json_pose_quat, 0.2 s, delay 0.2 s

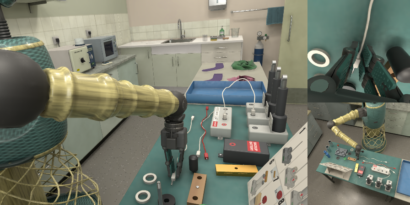R 648 -337 22, -7 -17 -98, 93 -37 0, 13. Camera 571 -953 519, 4 93 -36, 99 -8 -9
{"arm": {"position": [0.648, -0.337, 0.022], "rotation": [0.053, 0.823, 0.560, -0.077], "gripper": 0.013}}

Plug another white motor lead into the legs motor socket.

{"arm": {"position": [0.648, -0.338, 0.032], "rotation": [0.054, 0.823, 0.559, -0.079], "gripper": 0.006}}
